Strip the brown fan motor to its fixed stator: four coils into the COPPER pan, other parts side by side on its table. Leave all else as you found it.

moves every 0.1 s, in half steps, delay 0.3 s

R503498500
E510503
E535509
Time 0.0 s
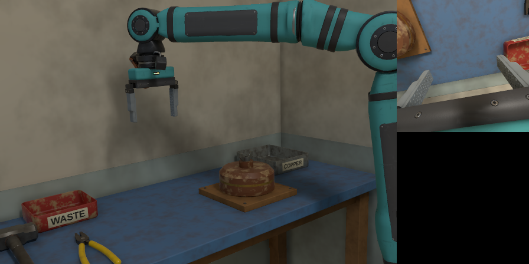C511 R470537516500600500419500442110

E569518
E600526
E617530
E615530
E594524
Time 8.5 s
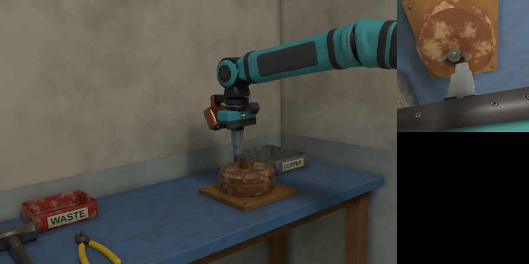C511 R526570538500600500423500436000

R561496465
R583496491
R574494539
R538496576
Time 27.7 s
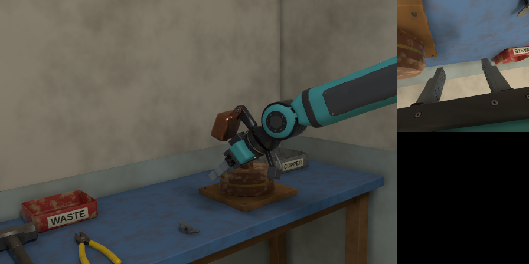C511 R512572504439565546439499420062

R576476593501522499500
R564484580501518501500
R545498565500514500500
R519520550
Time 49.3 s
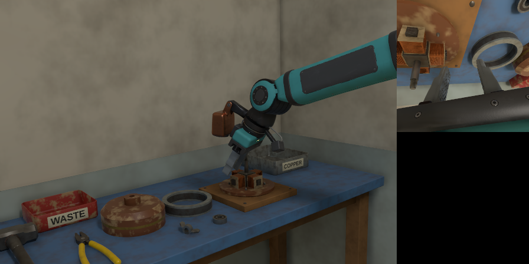C511 R521575521455584530444499417046

R527534521515520510500
R503556522508510506500
R490562523
R490552517
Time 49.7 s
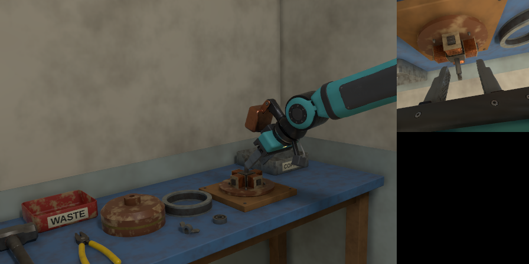C511 R537573524454567558422499438046

R494530508
hold
hold
hold
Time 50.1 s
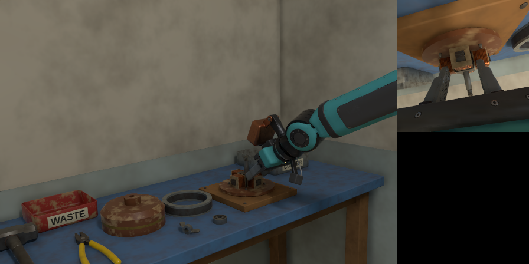C511 R536583528454564562419499441046

R501498498500500500460
R501498498500500500460
R501498498500500500462
hold
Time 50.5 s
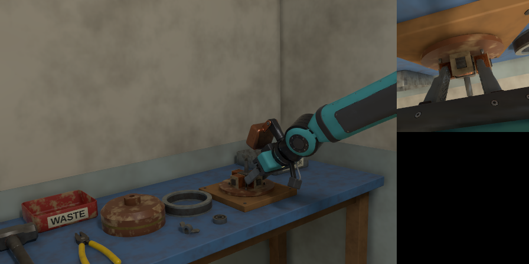C511 R536585529454564562419499441046

R506498492
R518498478500500497500
R528496461
R536494450
R534484453
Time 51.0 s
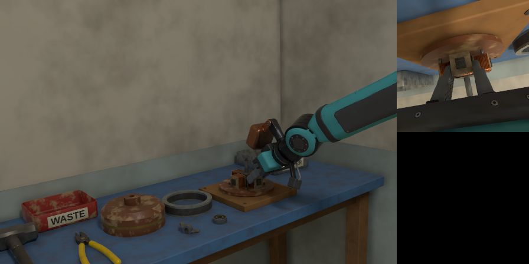C511 R536585529454564562419499441032

R527460466
R519444484
R518438506500502500500
R519452536500504500500
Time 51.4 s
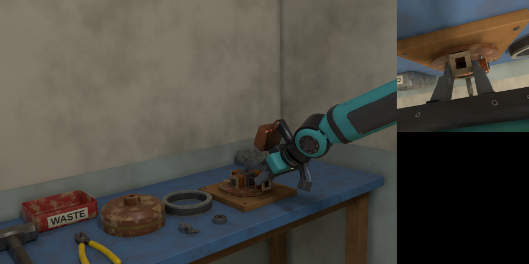C511 R541584521455564562419500441032

R523470571
R528488599500506500500
R532498618502506501500
R534500623503508499500
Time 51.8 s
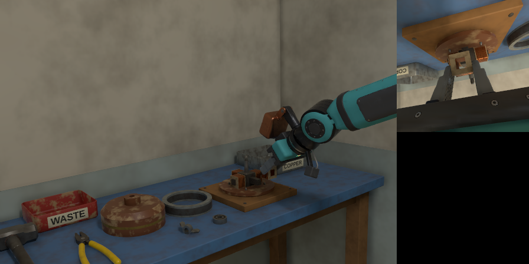C511 R545575522456565562419500442032

R533500626503508499500
R534500626501508498500
R534500627500508500500
R536500627502508501500
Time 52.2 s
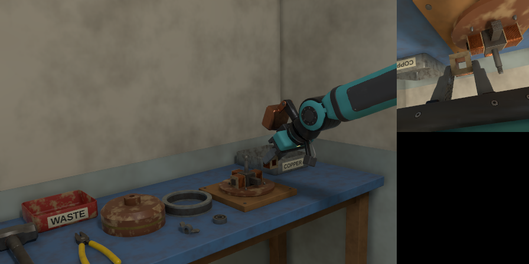C511 R549574541458565563417500445032

R534500627
R534500626503506499500
R535498625503508499500
R533498626502508501500
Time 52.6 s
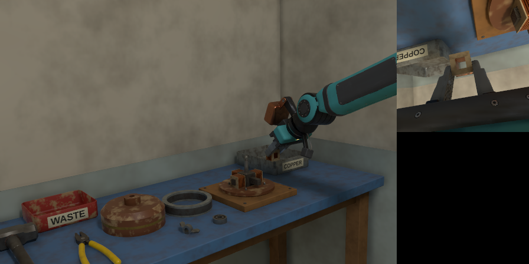C511 R555575564461565565414500448032

R535498625502508501500
R533500623500506500500
R531500616500506500500
R527498600502506501500
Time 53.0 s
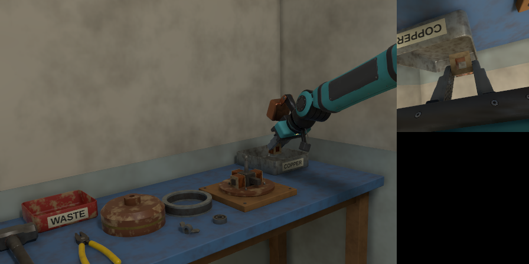C511 R561575586463565567412500452032

R521498576
R516496548503504499500
hold
hold
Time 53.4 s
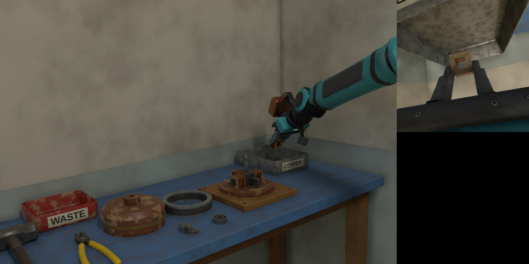C511 R566576606465565568411500454032

R501496498
hold
hold
hold
